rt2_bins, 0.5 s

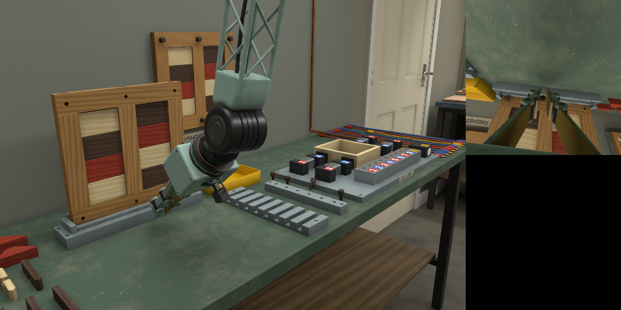R 833 345 43, 75 2 -66, -1 100 2, 14. Base. Camera 87 803 412, 71 -65 -28, -68 -73 -3

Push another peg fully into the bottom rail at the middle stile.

0 143 140 122 125 114 126 243 128 128 128
